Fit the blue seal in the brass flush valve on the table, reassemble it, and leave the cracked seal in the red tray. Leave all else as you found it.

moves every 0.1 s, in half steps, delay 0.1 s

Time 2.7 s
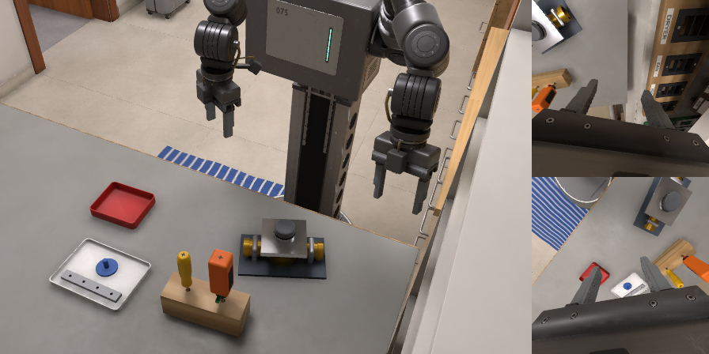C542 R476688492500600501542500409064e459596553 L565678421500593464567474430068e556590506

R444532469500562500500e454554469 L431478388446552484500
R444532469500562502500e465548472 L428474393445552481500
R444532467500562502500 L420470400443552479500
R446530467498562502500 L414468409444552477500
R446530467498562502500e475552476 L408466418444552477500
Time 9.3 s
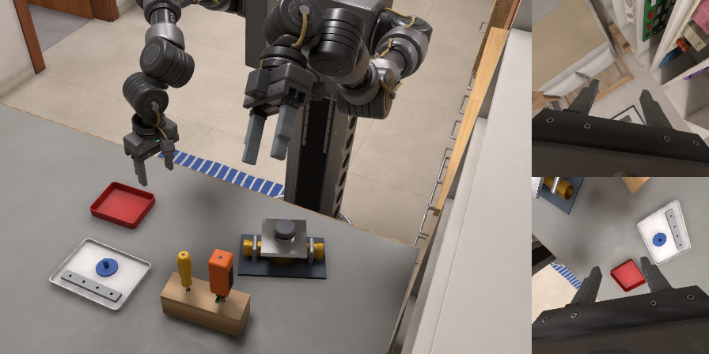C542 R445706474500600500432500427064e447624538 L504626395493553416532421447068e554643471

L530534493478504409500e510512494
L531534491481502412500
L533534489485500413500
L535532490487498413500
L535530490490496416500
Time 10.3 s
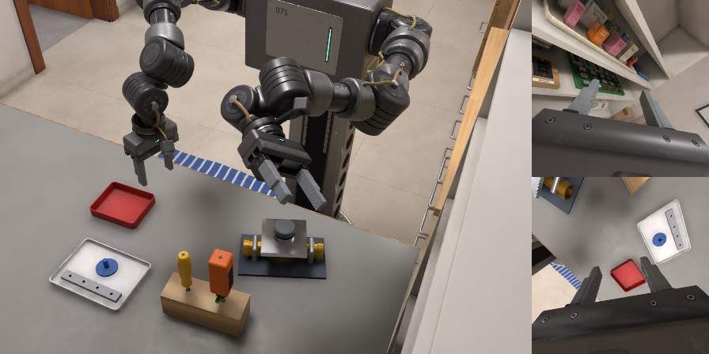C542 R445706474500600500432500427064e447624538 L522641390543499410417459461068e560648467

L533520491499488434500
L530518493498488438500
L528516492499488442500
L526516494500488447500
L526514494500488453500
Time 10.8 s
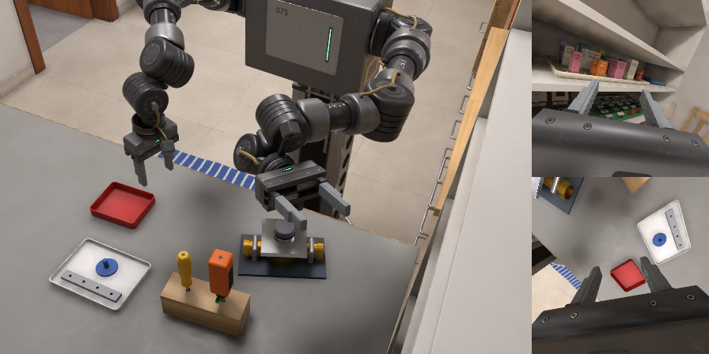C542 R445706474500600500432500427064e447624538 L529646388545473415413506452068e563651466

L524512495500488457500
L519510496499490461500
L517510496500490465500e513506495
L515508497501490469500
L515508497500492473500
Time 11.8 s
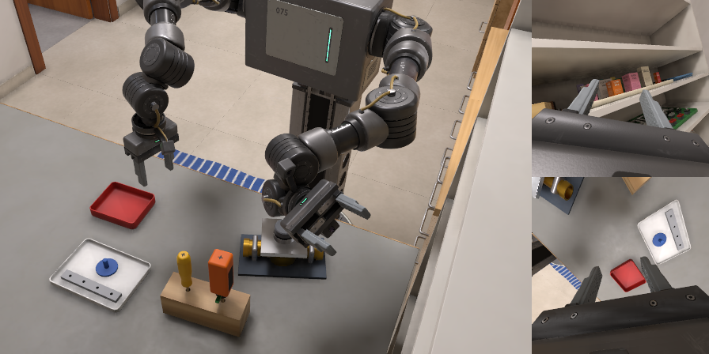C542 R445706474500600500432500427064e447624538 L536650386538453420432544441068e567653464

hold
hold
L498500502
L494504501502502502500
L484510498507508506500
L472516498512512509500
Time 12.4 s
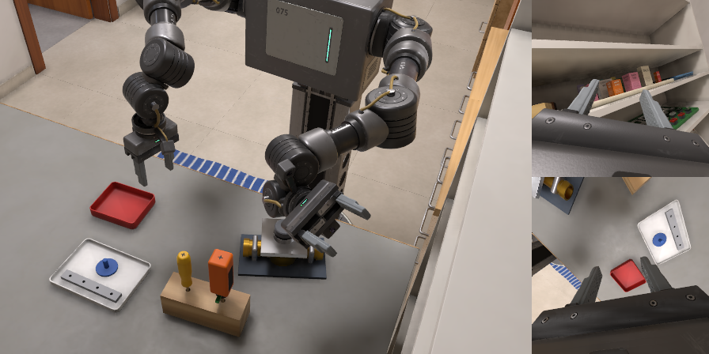C542 R445706474500600500432500427064e447624538 L536651386538454419431544443068e567653464

L460524497517518514500
L447534500523522517500
L434542503528528521500
L420550511534530522500e482480508
L407560522538534523500e477476511
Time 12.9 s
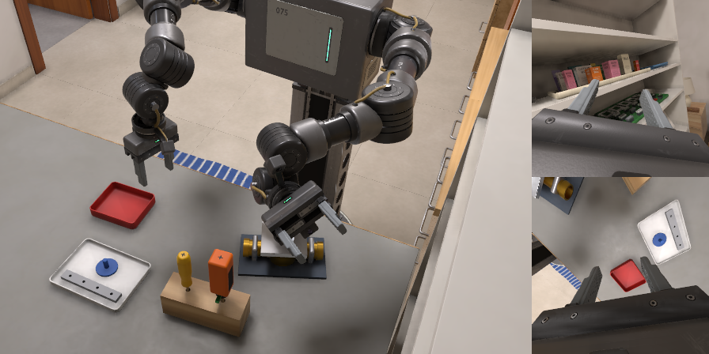C542 R445706474499600500432500427064e447624538 L520660386524479405414541469068e564649466

L396568536544536522500e477474513
L390576553550538522500e479472512
L388582571555538519500e480470514
L389586590558538515500e478466516
L392592613561536510500e477468519
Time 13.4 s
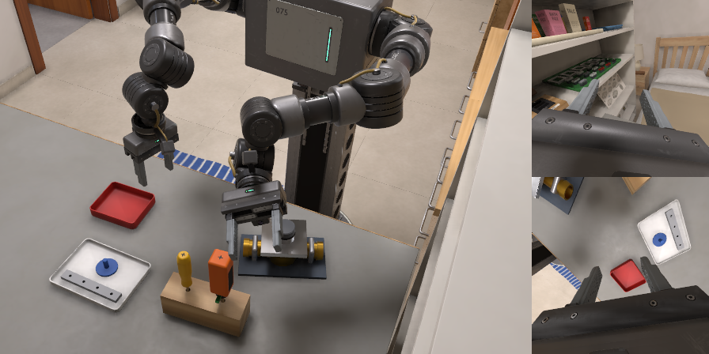C542 R445706474500600500432500427064e447624538 L495678398495519402405530511068e557642469

L404592632564534506500e477468519
L419590648567532501500e477468519
L441584659567528495500e479468520
L462580668564526490500e479470520
L484574669563522484500e481472520
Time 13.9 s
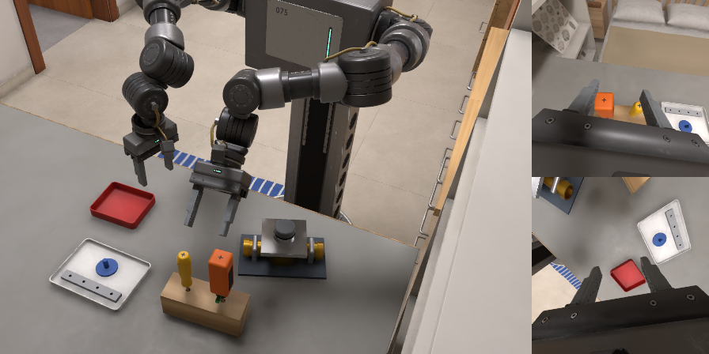C542 R445706474500600500432500427064e447624538 L473703439470571436414509550068e551634475

L502562664560520479500e481474520
L518552656555516475500e483474521
L533542645549514474500e483476521
L542532631543510473500e486480517
L546520613537508473500e486484515
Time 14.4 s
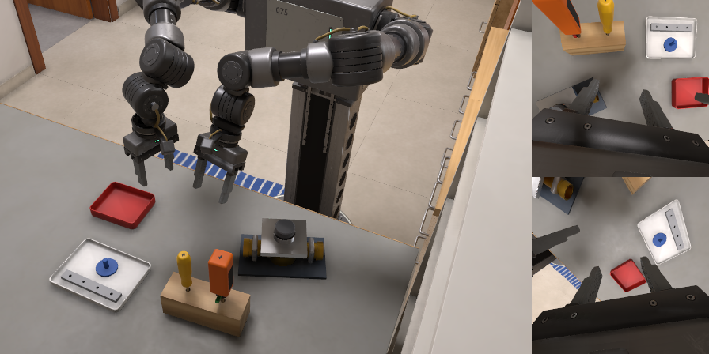C542 R445706475500600500432500427064e447624538 L477715474480595475422500563068e547628480

L546514595530506474500e489486514
L540510575525504479500e491488512
L532504557519504482500e494490509
L526502539513502487500e494494507
L514500520
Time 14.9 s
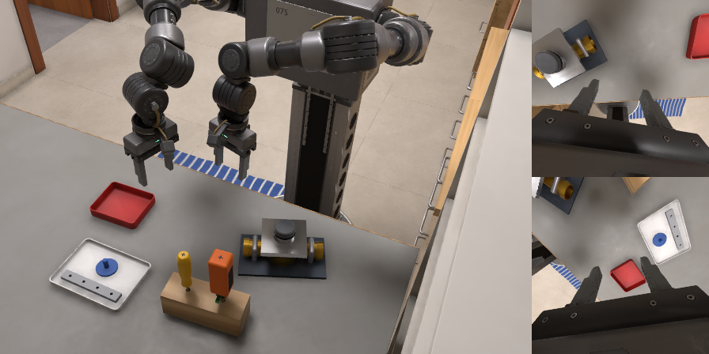C542 R445706474500600500432500427064e447624538 L488718496499600499425500566068e545625483

L506500508503500497500
hold
hold
hold
B505500500
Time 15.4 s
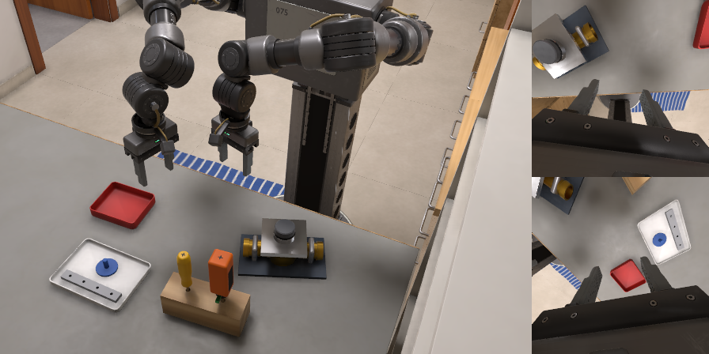C542 R445706474500600500432500427064e447624538 L489718497500600500425500566068e544625483

B517500500
B529500500
R494506490500500498500 B533500500
R494508490 B526500500
B512500501
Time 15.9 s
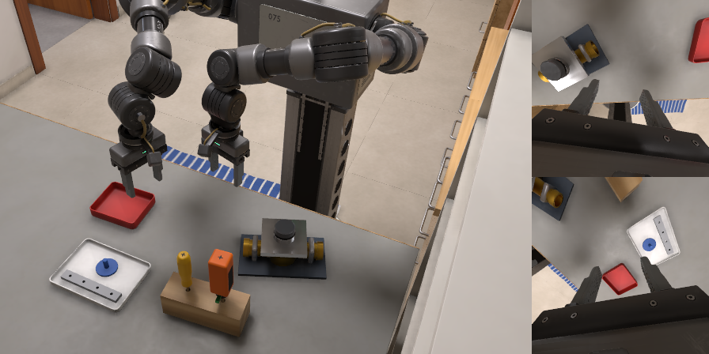C542 R438707462500600500432501427064e440624527 L482719484501600500425500566068e538625472

B501500510
B498500525
R516488520 L514492518 B499500541
L511496505 B499500554
R505506489 B500500564
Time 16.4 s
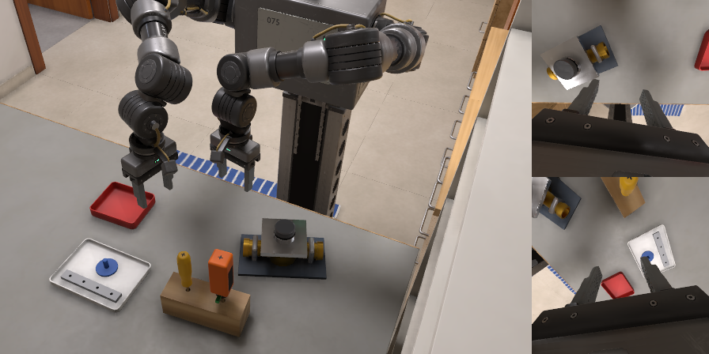C542 R458704452500600499442499418064e448623516 L498717480500600499417501555068e551624472

L496512481 B501500569
B501500567
B500500564
B500500556
B499500544
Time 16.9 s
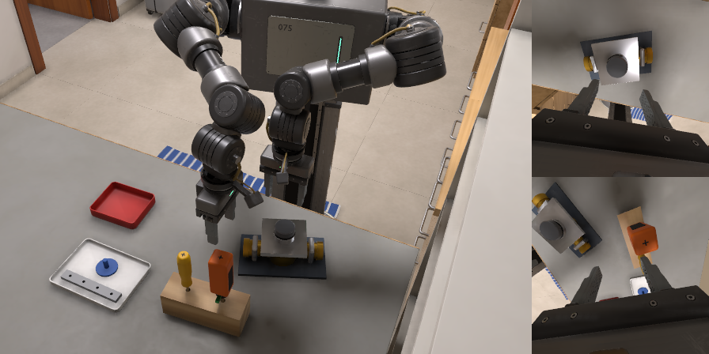C542 R494705435500600500463500407064e470624495 L526718471500600500406500534068e580625478

L496500499 B500500531
R491506496 B500500514
R490504498 L492502498
L495500503500500500500
hold
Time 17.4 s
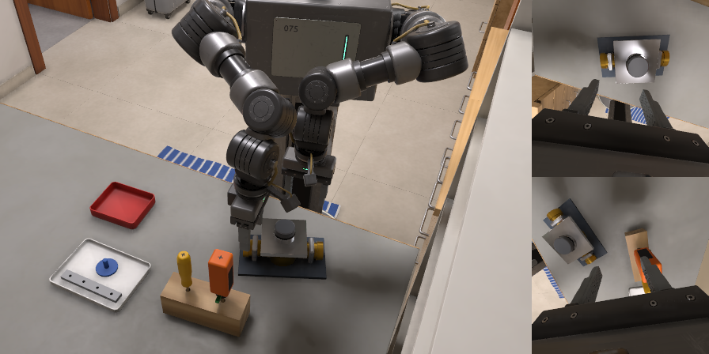C542 R499706432500600500467500406064e475624491 L530718470500600500405500530068e586625480

hold
R502500498 L502500498
hold
hold
hold
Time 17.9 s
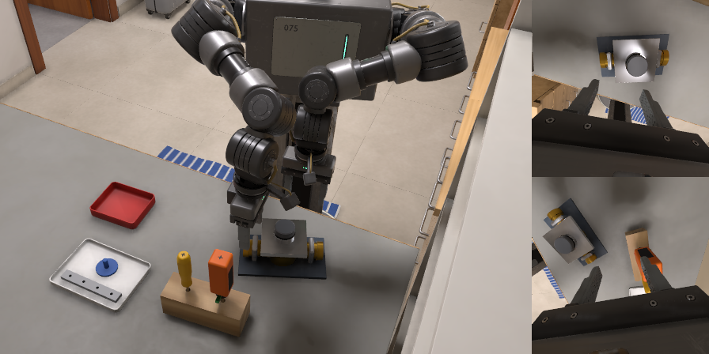C542 R499706432500600500467500406064e475624491 L530718470500600500405500530068e586625480

hold
hold
L491512496
L477528493
L458550488
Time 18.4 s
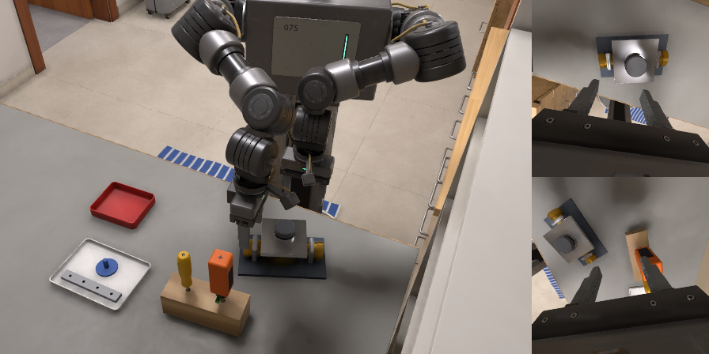C542 R499706432500600500467500406064e474624491 L528721470500600500405500530068e584627480

L446562486
L458558488
L479544493
L494524499
hold
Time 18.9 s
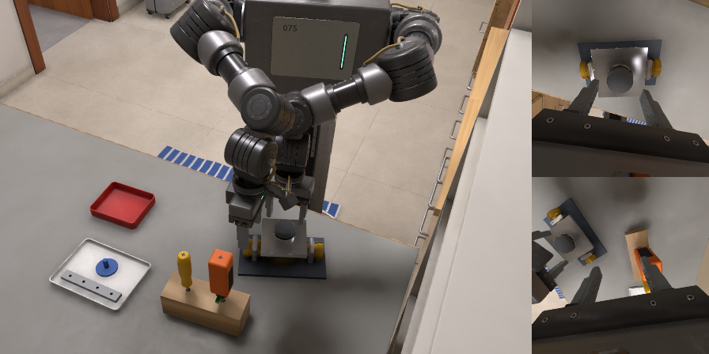C542 R499706432500600500467500406064e474624491 L520733467500600500405500530068e574637479

hold
hold
hold
L500508500
L502518500
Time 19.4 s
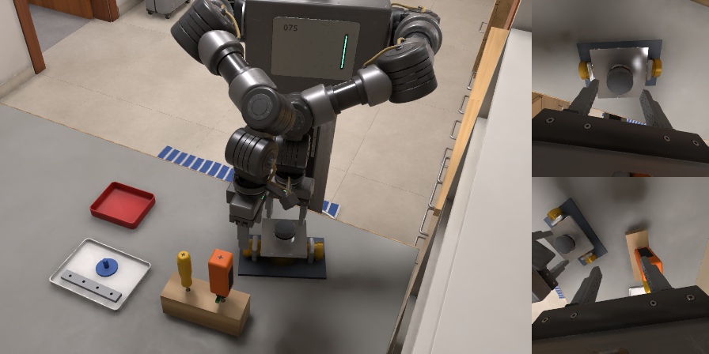C542 R499706432500600500467500406064e475624491 L520733467500600500405500530068e574637479

L502534502
L500544502
L500540500
L500528500500500500468
L500512500
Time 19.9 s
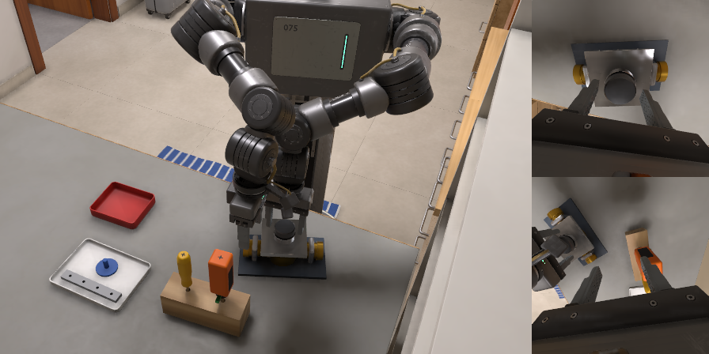C542 R499706432500600500467500406064e474624491 L520743467500600500405500530061e573644478

L500506500
hold
hold
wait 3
L500496500
L500490500
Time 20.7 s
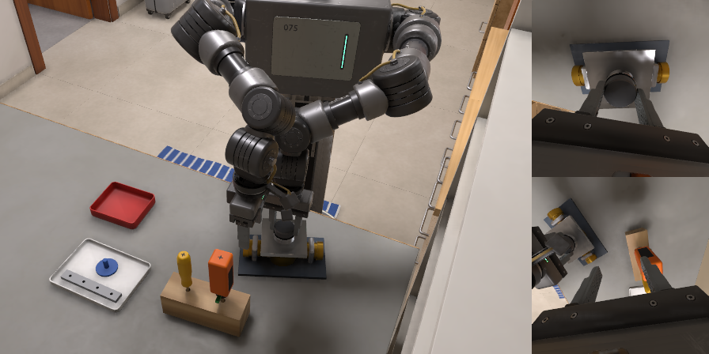C542 R499706432500600500467500406064e474624491 L520743467500600500405500530048e573644478

L500482500
L500478500
L502476502
L502484502
L500490500
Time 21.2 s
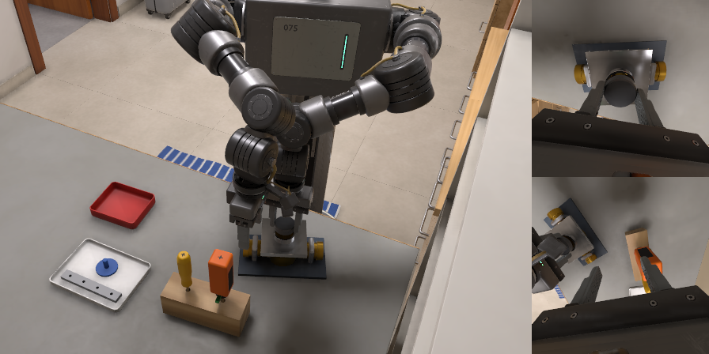C542 R499706433500600500467500406064e475624491 L520738468500600500405500530048e574641478

hold
hold
hold
hold
L501488504
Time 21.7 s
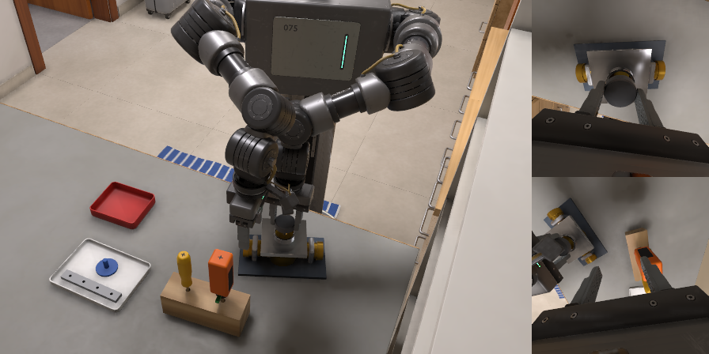C542 R499706432500600500467500406064e475624491 L520738467500600500405500530048e574641479

L503480507
L508486518
L512504536
L514528556e507508495
L510546574
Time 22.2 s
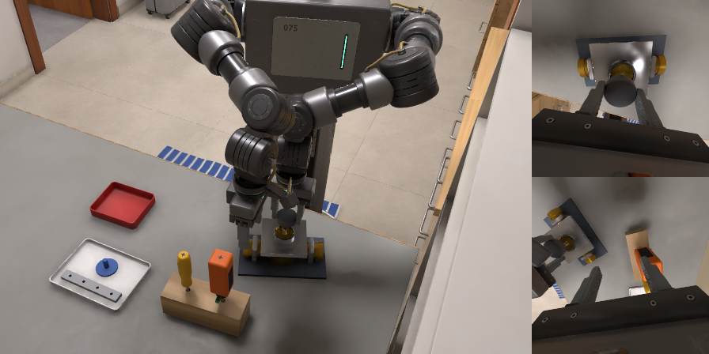C542 R499706432500600500467500406064e474624491 L522738474500600500405500530048e576640478

L494558583
L477562583
L466562578
L464562576
L471562565
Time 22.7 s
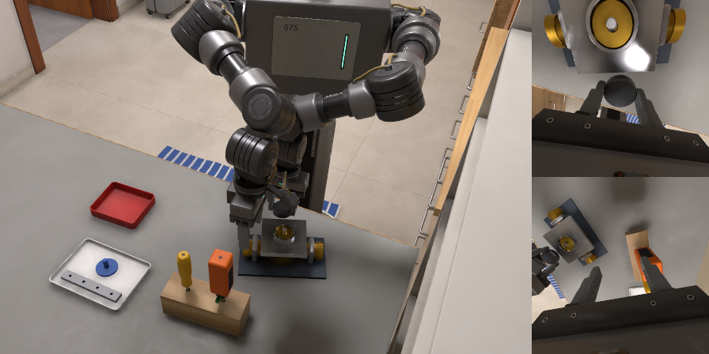C542 R499706432500600500467500406064e475624491 L517752493500600500405500530048e566652480

L478560550
L488556528e484568507
L495552511e502574500
L500540500e506560499
L500526498500500502520e506538499
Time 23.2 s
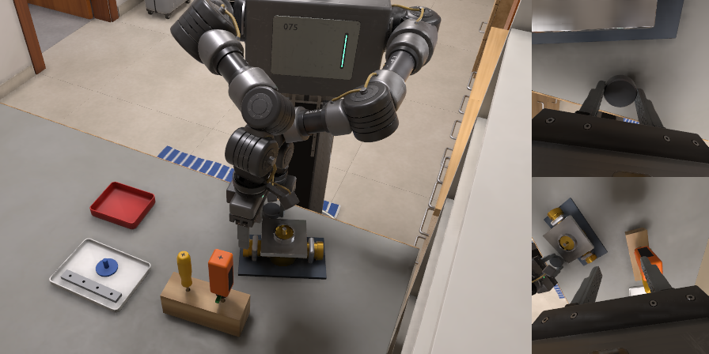C542 R499706432500600500467500406064e474624491 L513767502500600500405500530048e562668481

L500512500e504518499
Le500508500
hold
hold
hold
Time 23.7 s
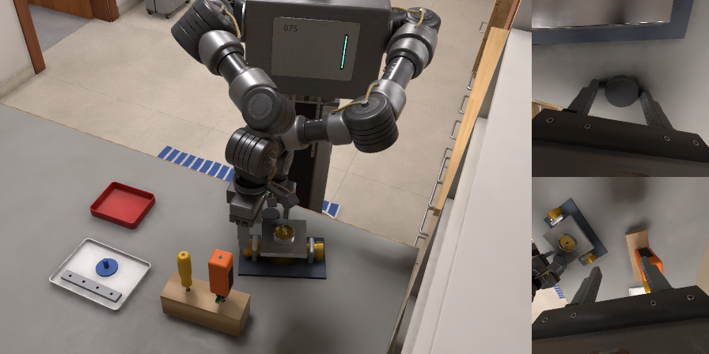C542 R499706432500600500467500406064e475624491 L513769501500600500405500530068e563670481

L500486500
L500468498
L502444492
L504428480
L510426455
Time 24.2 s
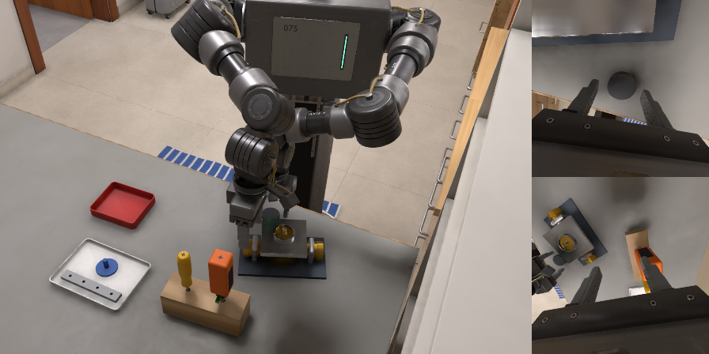C542 R499706433500600500467500406064e475624491 L514757499499600500405499530068e565663480

L513432433500500498504
L514436419
L515438415
L515438415
L516440420
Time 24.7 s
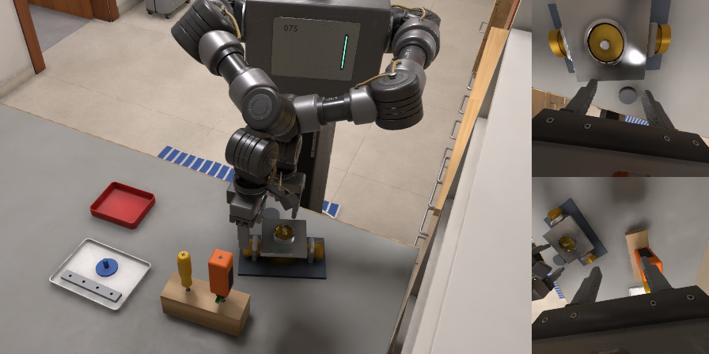C542 R499706432500600500467500406064e475624491 L517742480500600500405500530072e573649477

L514450429
L511464443
L506486464
L504506484
L501512496
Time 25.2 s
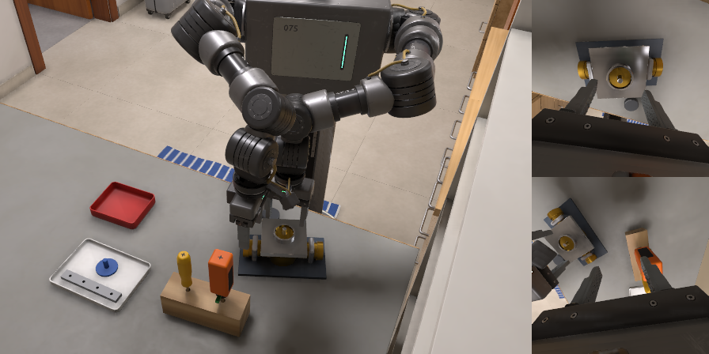C542 R499706432500600500467500406064e475624491 L520735468500600500405500530072e576645477

hold
hold
hold
L500516500
L500534500
L500546500
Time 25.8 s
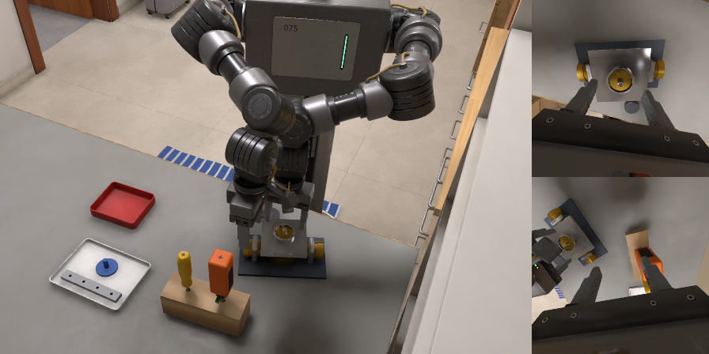C542 R499706432500600500467500406064e475624491 L520740467500600500405500530072e576648477

L500548500
L500540500
L500526500500500502468
L500512500
L500506500498500500500
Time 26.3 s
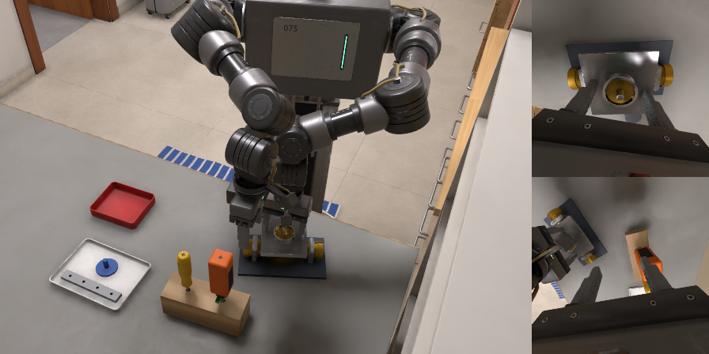C542 R499706432500600500467500406064e475624491 L520748467500600500405500530060e575654476

hold
hold
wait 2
L500492502
L500484502
L500476502
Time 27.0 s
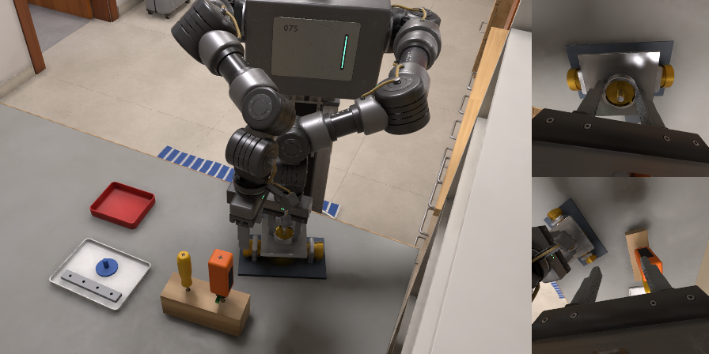C542 R499706432500600500467500406064e475624491 L520748467500600500405500530052e575654476

L500464502
L502448502
L502452502e505462503
L500458500e503462505
L500468498
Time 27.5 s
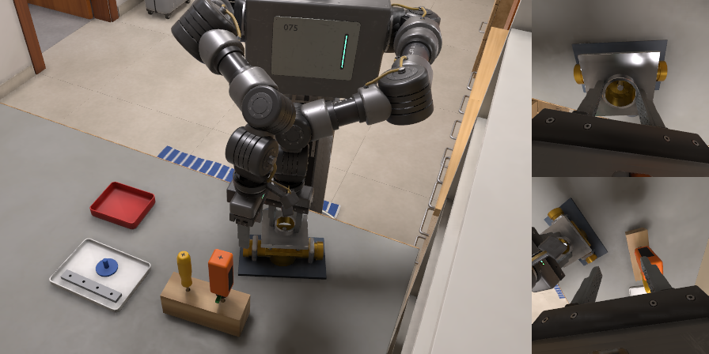C542 R499706433500600500467500406064e475624491 L520737468500600499405500530052e576645477

L500482500
hold
L500498502
hold
hold
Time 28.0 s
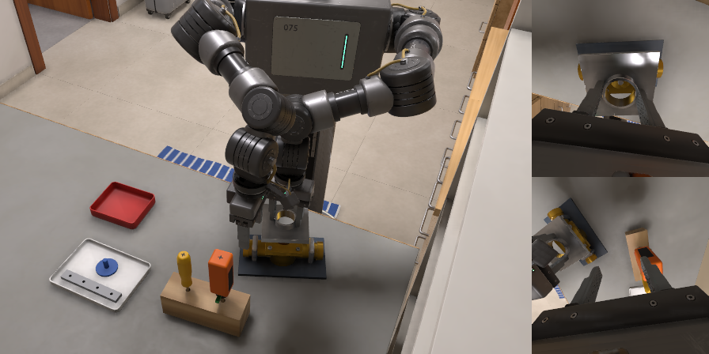C542 R499706433500600500467500406064e475624491 L520735468500600500405500530052e576644477

L502486500
L507470497e507472504
L524458485e521452505
L544458469e539454501
L563476449e553474493
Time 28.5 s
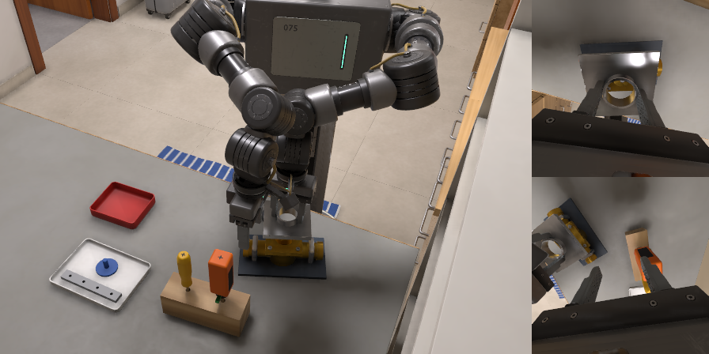C542 R499706433500600500467500406064e474624491 L523729466500600499405500530052e580636478

L568502433
L558536425
L540558421
L530572423
L528574422
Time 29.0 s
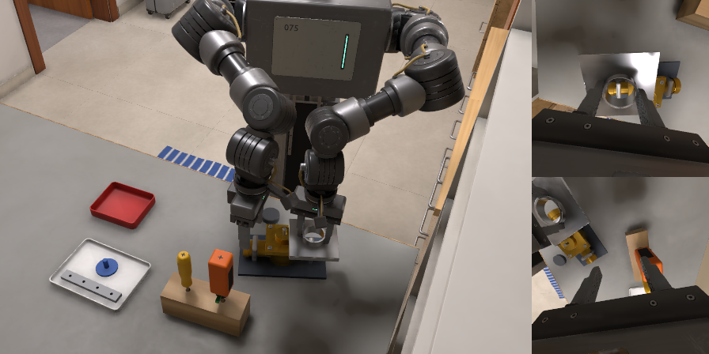C542 R499706432500600500467500406064e474624491 L537737446500600500405500530052e587643475

L527574424
L527574424
L522572439
L514570456
L505566479
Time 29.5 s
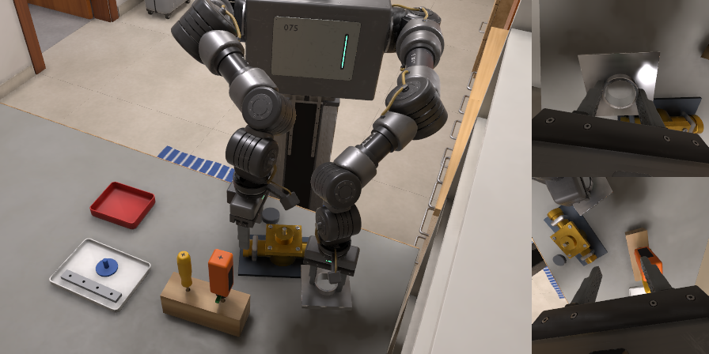C542 R499706432500600500467500406064e474624491 L544755429500600500405500530052e580660475

L499560494
L500544500e490546506
L500528502500500502520e500534502
L500514500
hold
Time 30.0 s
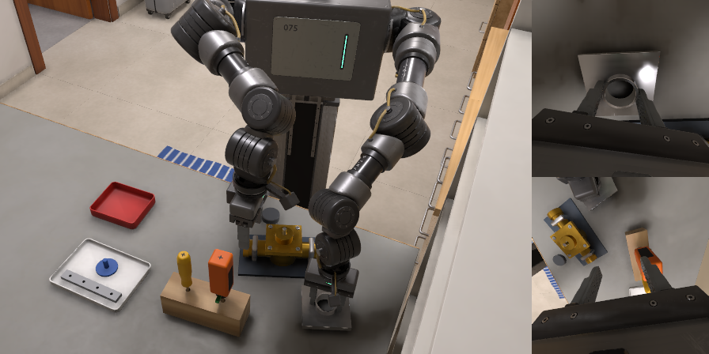C542 R499706432500600500467500406064e475624491 L544765428499600500405499530066e577670476

hold
hold
hold
hold
R491498496 L500486502
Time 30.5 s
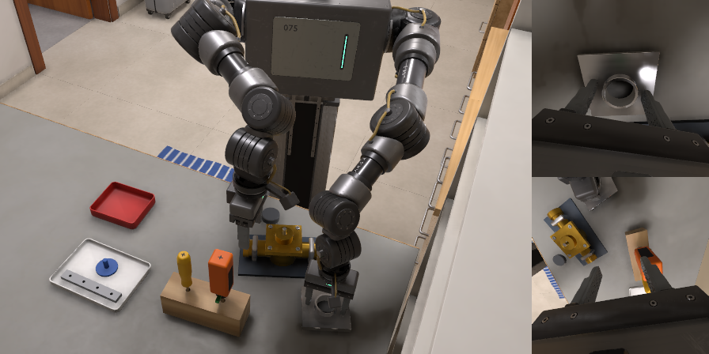C542 R499706432500600500467500406064e475624491 L544765428499600500405499530072e577670476

R478496489 L502470500
R460494479 L510448494
R445494469e500520492 L521436488
R444496469e500526490 L541430474
R453502473 L557432464500500498486
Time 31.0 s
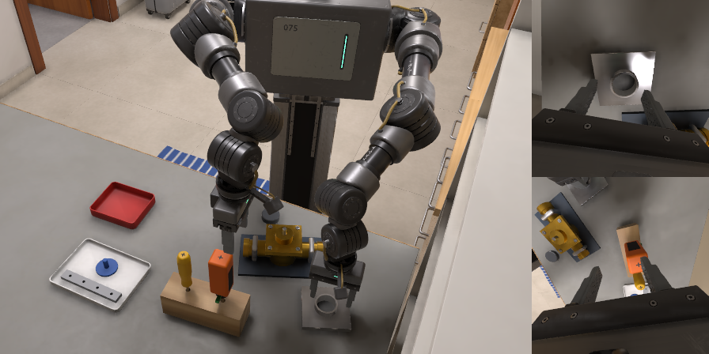C542 R489705427500600500467500406064e474627490 L548753426499600499405500530072e582660474

R471510483 L565436457
R487516493 L562440461500500500500
R496512499 L547454472
L531468482
L514486493
